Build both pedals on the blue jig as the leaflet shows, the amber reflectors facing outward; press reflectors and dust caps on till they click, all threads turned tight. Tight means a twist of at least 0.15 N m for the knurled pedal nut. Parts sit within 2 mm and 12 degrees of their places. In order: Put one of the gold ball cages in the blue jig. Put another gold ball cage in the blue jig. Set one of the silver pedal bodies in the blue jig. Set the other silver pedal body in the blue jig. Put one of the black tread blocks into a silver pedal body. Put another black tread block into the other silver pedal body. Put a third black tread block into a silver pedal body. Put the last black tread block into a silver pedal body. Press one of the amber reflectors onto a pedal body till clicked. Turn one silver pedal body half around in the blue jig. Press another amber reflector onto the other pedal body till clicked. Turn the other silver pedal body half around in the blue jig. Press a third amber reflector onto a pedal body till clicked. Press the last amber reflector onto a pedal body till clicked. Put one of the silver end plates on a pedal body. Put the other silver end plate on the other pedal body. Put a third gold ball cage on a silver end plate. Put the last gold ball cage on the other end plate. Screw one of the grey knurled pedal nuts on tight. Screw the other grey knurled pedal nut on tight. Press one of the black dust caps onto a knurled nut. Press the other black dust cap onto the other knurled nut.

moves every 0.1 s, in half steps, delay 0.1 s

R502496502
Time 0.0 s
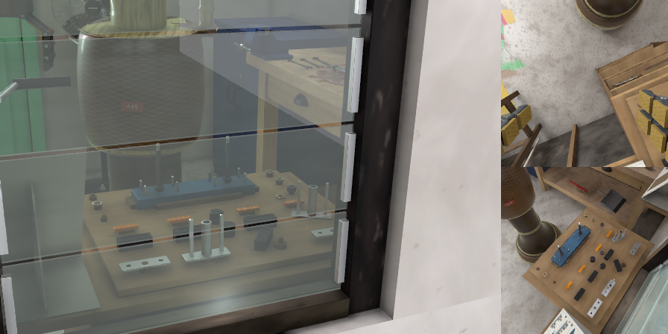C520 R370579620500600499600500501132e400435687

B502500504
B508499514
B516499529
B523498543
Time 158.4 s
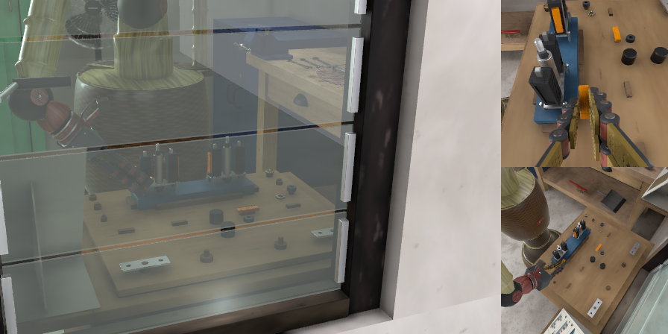C520 R444628574568567529539499408012e412497619

R480496500516500464500
R484496502516500464500
R486494502516500464500
R487494505516500464500
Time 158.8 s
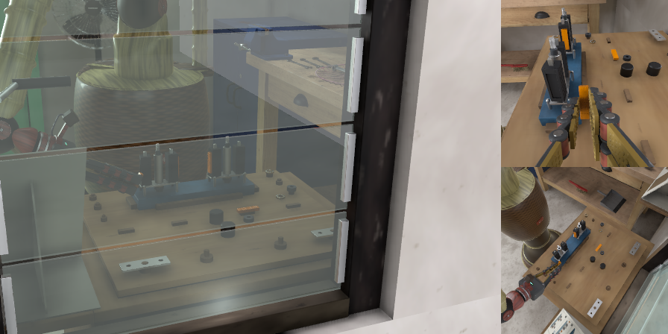C520 R439627573583544535539499408012e402512612

R487494507516500464500
R488494515516500464500
R492494521516500466500
R498496532515500470500
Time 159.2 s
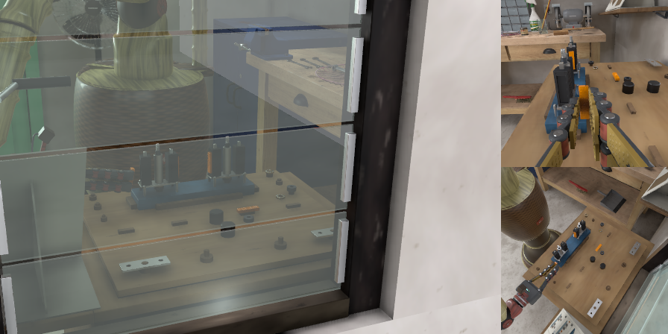C520 R435626574591518538539498408012e395528607

R503496541513500473500
R507496541508500483500
R508496535503500492500
R506496521
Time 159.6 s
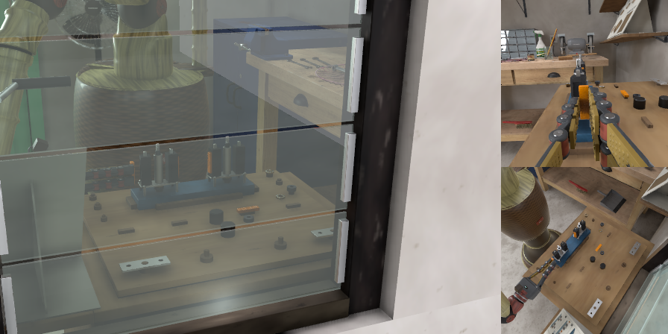C520 R436626581592501538538499408012e392537607

hold
hold
hold
hold
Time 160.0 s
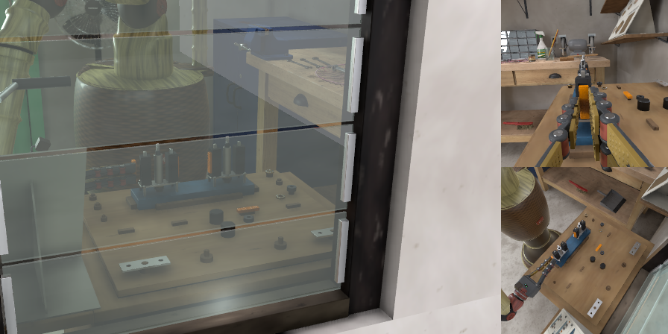C520 R436626583592501539539499408012e392536607

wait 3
R502496502
R504496504
hold
R504498504
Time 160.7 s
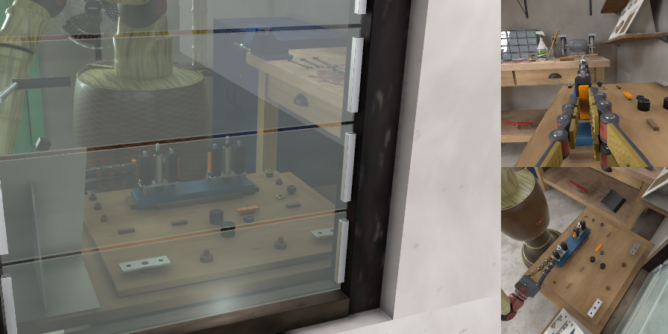C520 R436626583592501539539499408012e392536607

hold
hold
R500496504502506498500
R499498506502512496500
R499498508502514496500
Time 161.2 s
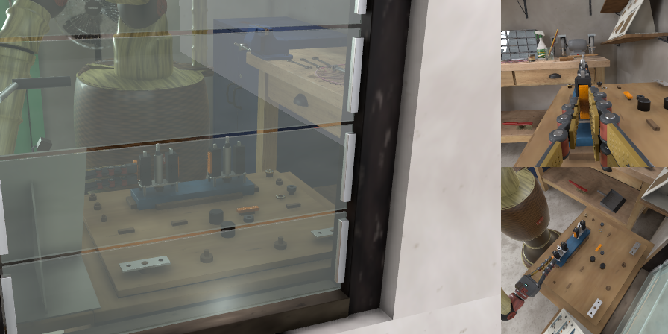C520 R437626583593500538538499407012e392536607

R499498508500512498500
hold
hold
hold
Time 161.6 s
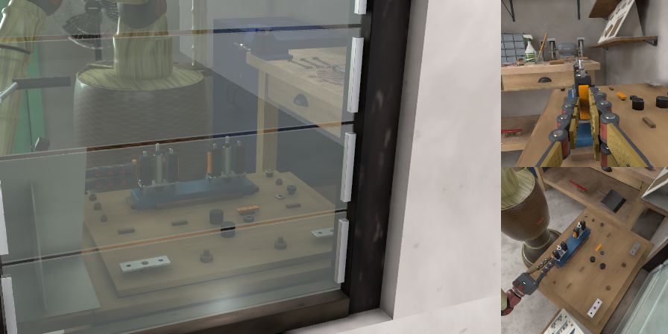C520 R436626584595498530530499405012e390536609

hold
hold
R506496505500496502500
R511496505498494502500
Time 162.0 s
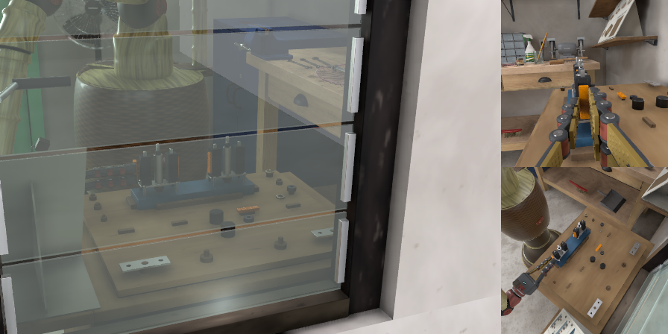C520 R436627584595498530530499405012e390536609

R513496506
R513498506
R515498508
R517496510
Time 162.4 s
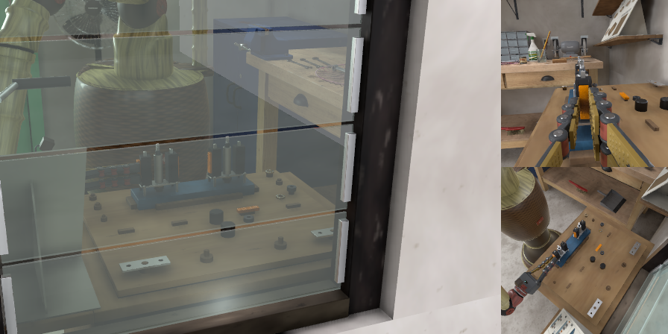C520 R438627585595499533533499405012e392535608

R521496510
R525496511
R523498511
hold
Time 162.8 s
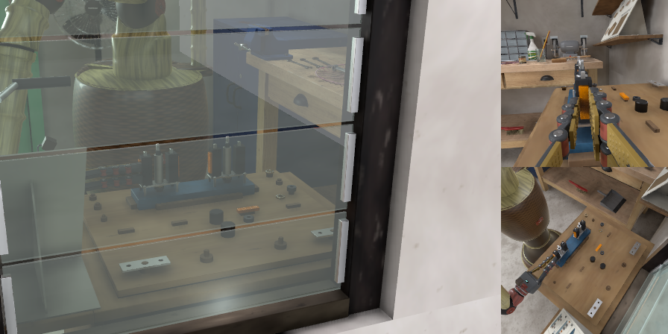C520 R439626585595500533533498405012e393534608

R509498507
R501498506
R494498503
R490498501
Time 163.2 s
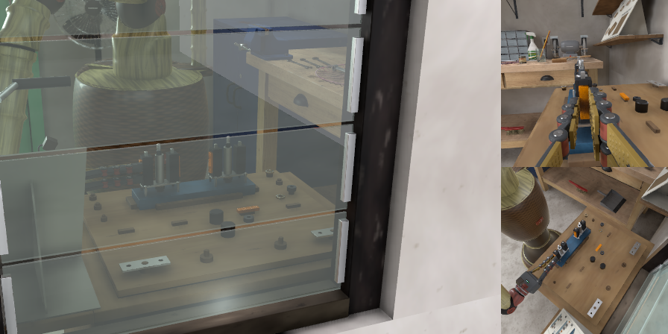C520 R440626585595500533533498405012e393534608

R490496499
hold
hold
hold
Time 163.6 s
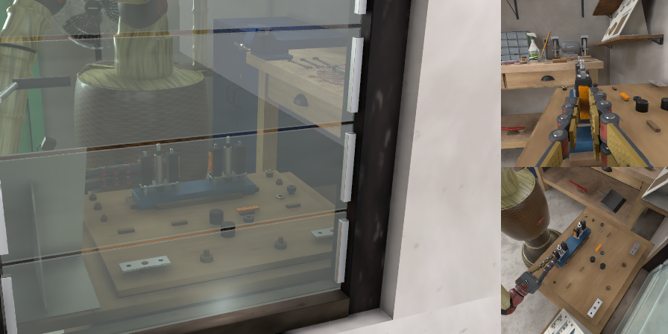C520 R439626585594500533533499406012e392535608

R498498500500494500500
R502498498500486498500
R504498498500484498500
R504498500500488498510
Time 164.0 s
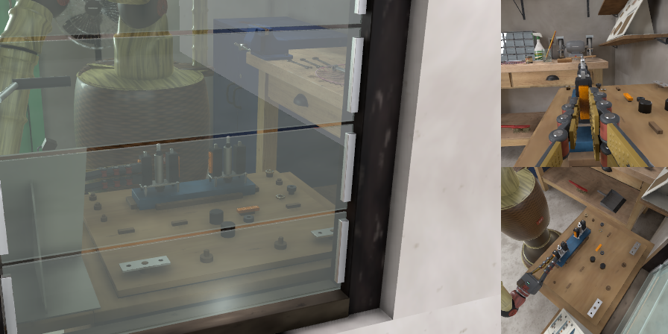C520 R439627584592499538538499408012e393536607

R504496502500494500500
hold
hold
hold
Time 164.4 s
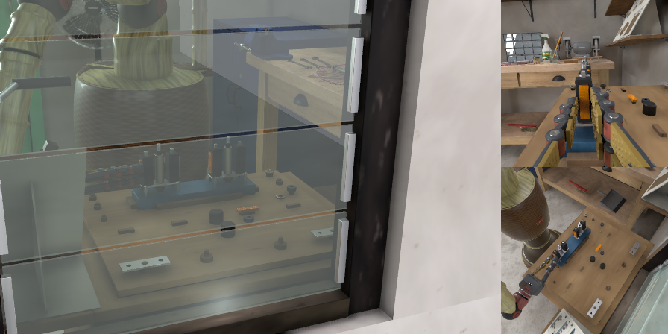C520 R440627584591499542542499409021e395538606

hold
R498494502
R490480499
R480458496
R484426496
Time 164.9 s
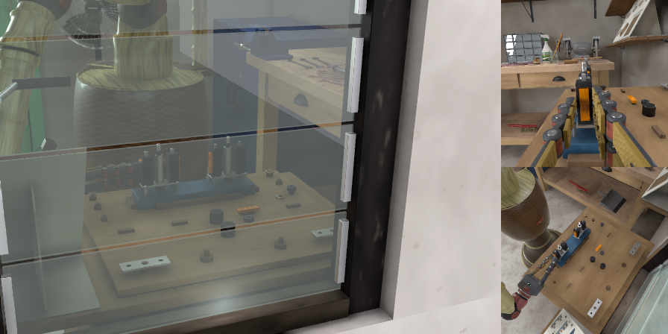C520 R438624584591498542542499409022e395537606

R494400499498498502500
R502390502495498509500
R506398503492496519500
R506424503487496529500
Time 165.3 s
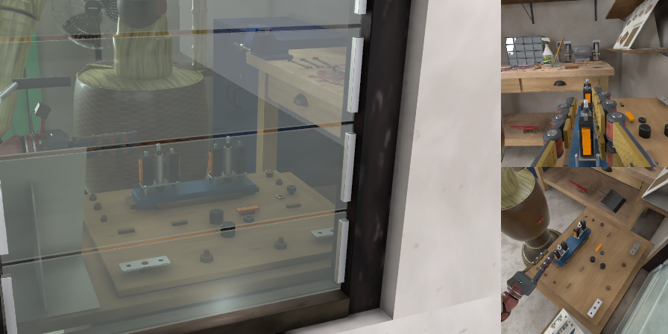C520 R437606583591504542542499409022e395521610

R508452501484496532500
R506474501482496534500
R506486499482494536500
R506492501482494536500
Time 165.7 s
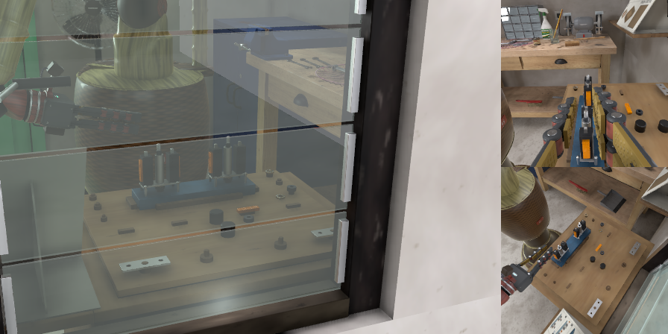C520 R438597583586529542545499410022e400500618

R508496501480494536496
R508498503480496536500
R508500501480496536500
R508502501480496536500
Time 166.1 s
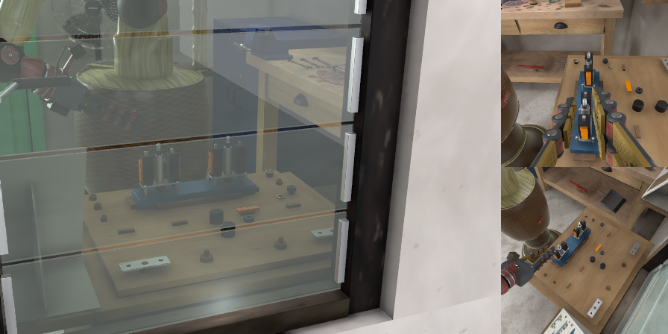C520 R440597583574555539548499412022e408487626

R510506499480494536500
R514508502480494534500
R520508500478492534500
R524510499478492534500
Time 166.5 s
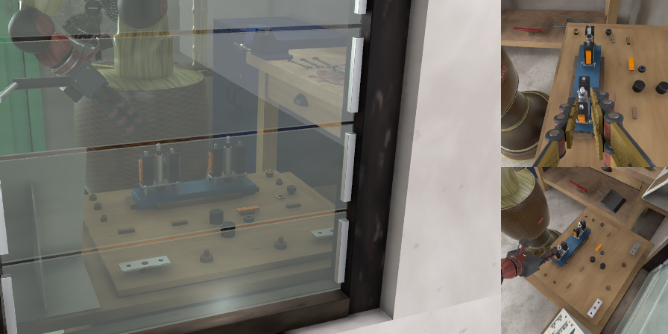C520 R442599582557575533551500414018e416477634

R530512499478492534500
R540520499478490534500
R553526496476486532500
R571536496479482528500
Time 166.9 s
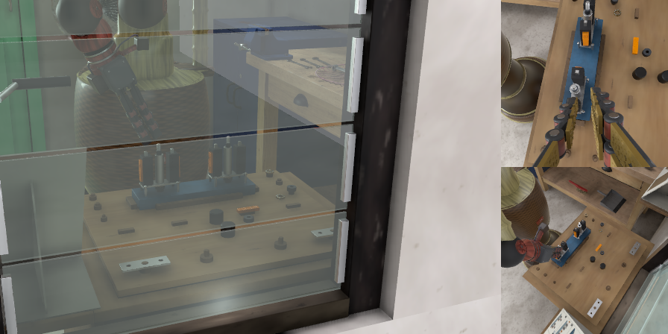C520 R449603581535591524557500418018e426470641

R585544493481480524500
R595550495484478518500
R599550495484478514500
R599550495485478512500
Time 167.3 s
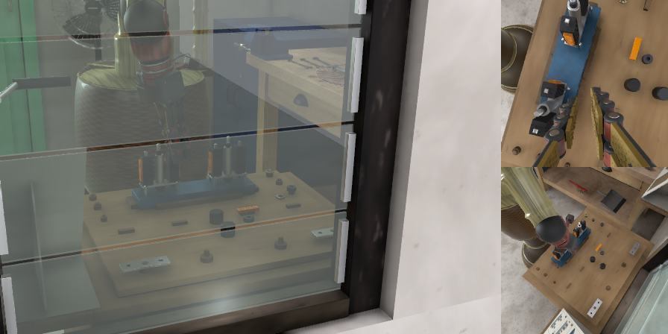C520 R467613579517597516568500427018e440471642

R599550493485478512500
R599552493485478510500
R599552493485478508500
R589546494485480508500
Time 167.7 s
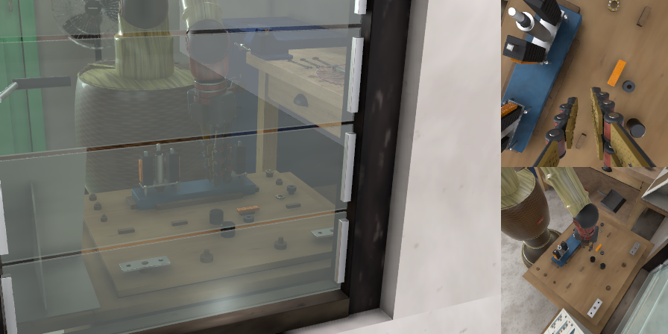C520 R488624577505600508579500438018e455477638

R575538494487484507500
R551526496490488503500
R530516497494486501500
R512504499496456500500
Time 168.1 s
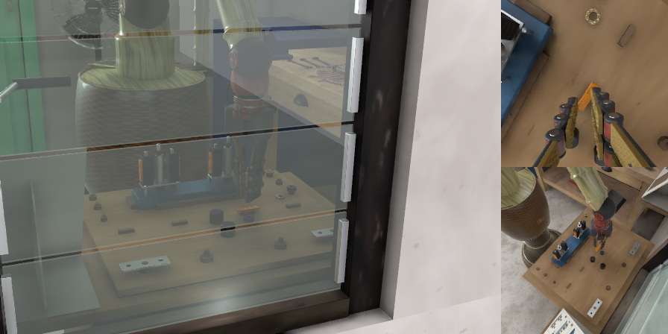C520 R502632576500600500585500447018e467484637

R502498500500422498500
R498496502500402498500
R498498500500400500500
R498498502500398500500
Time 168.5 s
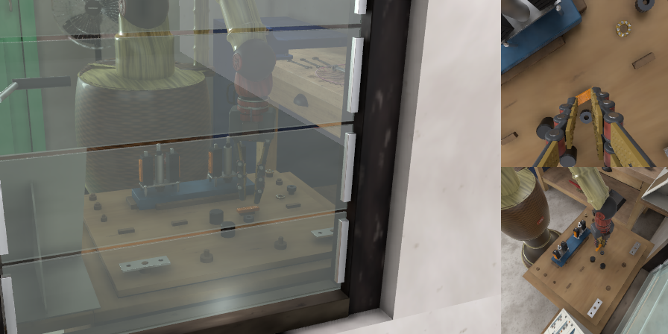C520 R503632576500600499600500499018e468485637

R498496500500398500500
R496496500500398500500
R498496500500398500500
R498496502502398500500
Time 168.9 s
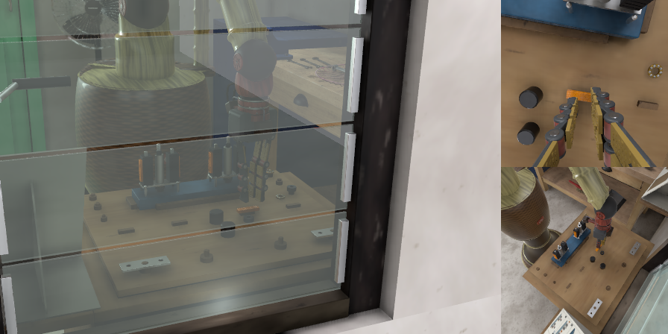C520 R503632576500600499576501565018e468485637

R498496502502398500500
R498496502500398498500
R498498502500398498500
R496496502500400500500
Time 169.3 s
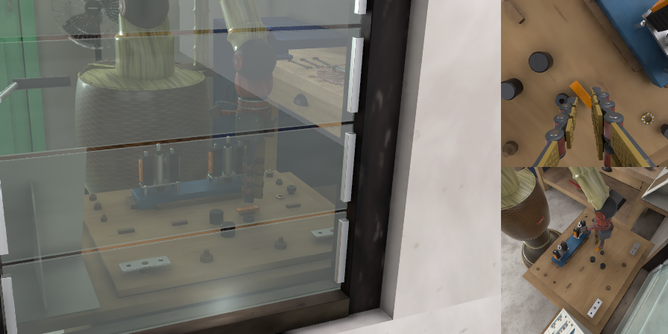C520 R504632576500600499514501599018e468485637

R498496500500406500500
R498496500500438500500
R498498500500474500500
hold
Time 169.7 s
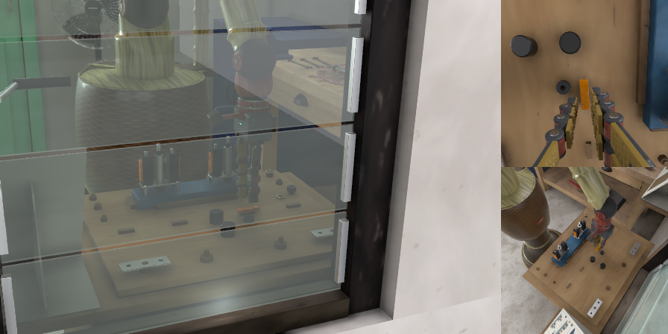C520 R503632576500600499461501592018e468485637

R498496502
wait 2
R496496502
R494496499
hold
